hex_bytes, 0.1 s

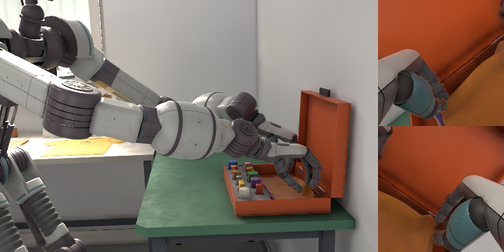R 318 390 1135, 42 91 6, 89 -42 14, 17, tips 21 39 153, 30 76 155, 6 77 154. L 317 398 1350, 15 99 -3, -97 16 16, 0, tips 20 -51 153, 30 -65 155, 6 -64 154. Camera 461, -1 18 98, 100 4 0

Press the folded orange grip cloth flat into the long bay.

7E37E4824800800800DCE800800800800800800800800800801800800800800800FFF800800800800800800800800800
